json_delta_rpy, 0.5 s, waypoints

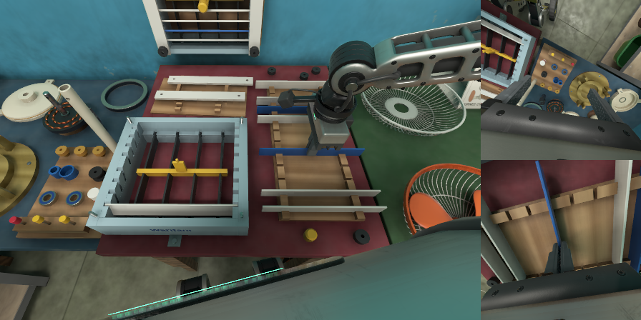R 352 -244 33, 0 0 -100, 97 -23 0, 3. L 340 350 276, 0 0 -100, 0 100 0, 110. Base. Head -13 57. Camera 108 -16 440, 52 -12 -84, -23 -97 0

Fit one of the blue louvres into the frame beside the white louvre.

{"right": {"position": {"x": -1.3, "y": 12.8, "z": 58.1}, "rotation": {"roll": 0.1, "pitch": 1.0, "yaw": 0.1}, "grip": 0.00}, "left": {"position": {"x": -0.1, "y": 0.0, "z": 0.1}}}
